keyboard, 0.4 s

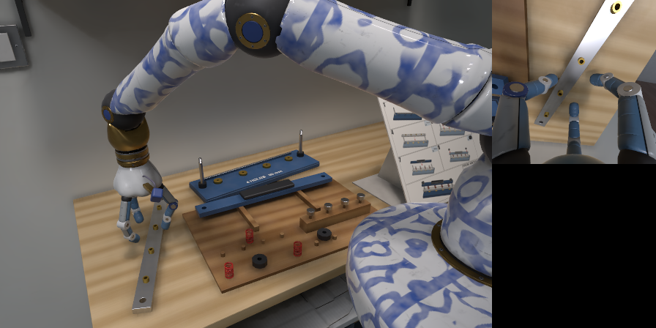R -223 436 606, 0 100 0, -99 0 -13, 58, tips 0 -37 147, 32 18 147, -32 19 146. Base. Camera 488, -2 44 90, 100 4 0

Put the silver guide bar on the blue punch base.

> f15 w1
